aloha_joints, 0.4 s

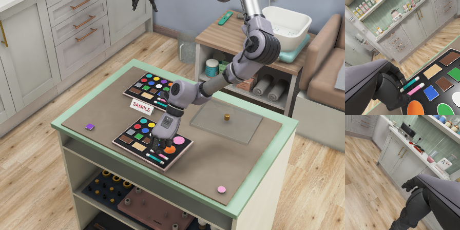R joints 10 9 89 9 -62 0, 544 -326 104, 0 0 -100, 100 0 0, 96, tips 15 -12 123, 26 105 124, 5 106 125, -16 106 122, -40 102 103. L joints -50 57 98 -3 -47 113, 218 624 73, 0 1 -100, -41 -91 -1, 27, tips 15 -25 124, 22 -67 125, 5 -68 125, -11 -40 62, -27 -38 55. Torso joints 586. Base. Camera -82 1749 1222, 17 -74 -65, -97 -23 0
[-0.878, 0.996, 1.707, -0.050, -0.826, 1.976, 0.28, 0.015, -0.025, 0.124, 0.022, -0.067, 0.125, 0.005, -0.068, 0.125, -0.011, -0.040, 0.062, -0.027, -0.038, 0.055, 0.178, 0.150, 1.552, 0.151, -1.086, -0.003, 1.00, 0.015, -0.012, 0.123, 0.026, 0.105, 0.124, 0.005, 0.106, 0.125, -0.016, 0.106, 0.122, -0.040, 0.102, 0.103, 0.586, 0.000, 0.000, 0.000]

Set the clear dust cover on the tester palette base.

[-0.977, 0.825, 1.982, -0.139, -1.196, 2.162, 0.29, 0.015, -0.025, 0.124, 0.023, -0.068, 0.125, 0.005, -0.068, 0.125, -0.011, -0.040, 0.065, -0.027, -0.037, 0.059, 0.178, 0.150, 1.553, 0.151, -1.086, -0.003, 1.00, 0.015, -0.012, 0.123, 0.026, 0.105, 0.124, 0.005, 0.106, 0.125, -0.016, 0.106, 0.122, -0.040, 0.102, 0.103, 0.586, 0.000, 0.000, 0.000]
